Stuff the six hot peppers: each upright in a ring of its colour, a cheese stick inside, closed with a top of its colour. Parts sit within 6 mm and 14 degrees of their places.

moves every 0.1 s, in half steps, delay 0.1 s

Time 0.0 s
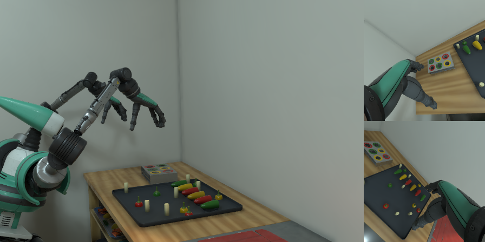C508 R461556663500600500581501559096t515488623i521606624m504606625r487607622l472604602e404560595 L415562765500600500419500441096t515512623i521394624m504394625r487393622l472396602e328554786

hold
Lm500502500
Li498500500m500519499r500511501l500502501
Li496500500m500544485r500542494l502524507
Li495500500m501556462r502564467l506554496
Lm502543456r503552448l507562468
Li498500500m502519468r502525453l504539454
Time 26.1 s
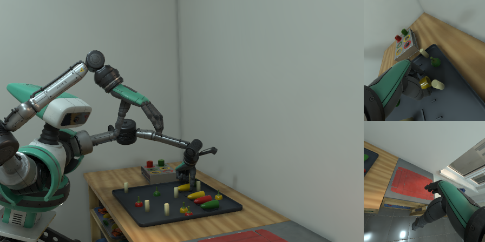C508 R465544551500600500600500502096t515488623i521606624m504606625r487607622l472604602e375543528 L501635728500600500537500407018t515477624i515432626m506457574r490460566l478461559e432572734

L500482500t500497500i500502500m500500499
L500464500t500497500e497478498
L498436503500502500500i500503499
L493420512499508502500
L485422541499520502500r500500499
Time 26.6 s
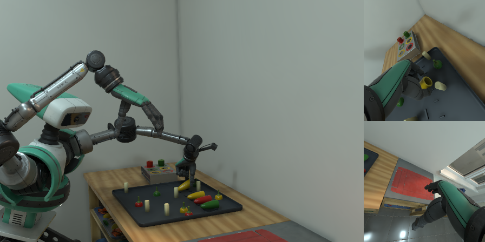C508 R465544551499600500600501502096t515488623i521606624m504606625r487607622l472604602e375543528 L501628728500600500536500407018t515477625i515433626m506457572r490460565l479461558e431568734

L473440567500534500500
L466456584500540500500e432476579
L465464586500542500500e426484577
L467470582502540501500e424494571
L468474578502540501500e423502565
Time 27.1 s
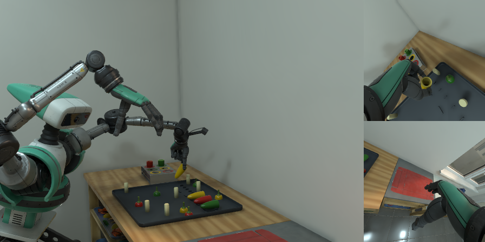C508 R465544551499600500600501502096t515488623i521606624m504606625r487607622l472604602e375543528 L494614744500600500510500400018t515478625i515433625m507457572r490460564l479461558e417561750

L468478578500540500500
L468482581500542500500
L467484582500542500500
L467486582500542500500
L467488582500540500500
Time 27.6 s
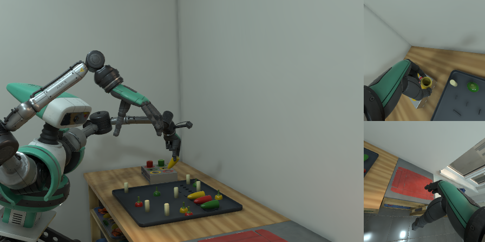C508 R465544551499600500600501502096t515488623i521606624m504606625r487607622l472604602e375543528 L486608764499600500473500404018t515478625i515433625m507457572r490460564l479461558e397565765

L466492584500540500500
L467498582500536500500
L470504575501532498500
L478510553501524498500
L485512534502514501500
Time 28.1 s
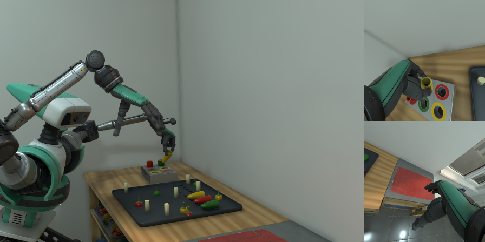C508 R465543551500600500600500502096t515488623i521606624m504606625r487607622l472604602e375543528 L478607785499600500443500418018t515478625i515433625m507457572r490460564l479461558e380576772

L494508515502506501500
L498502506
hold
hold
hold
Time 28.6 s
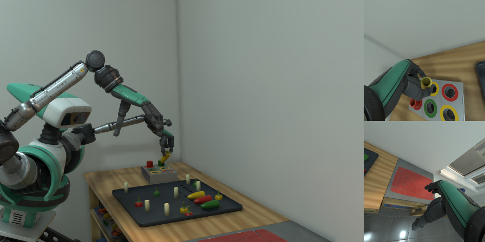C508 R465544551499600500600501502096t515488623i521606624m504606625r487607622l472604602e375543528 L476609789499600501438500422018t515478625i515433625m507457572r490460564l479461558e377579772

L500500500491500489500
L502502501483500480500
L502504504479500475500
L503506502480500476500
L502518501489500485500
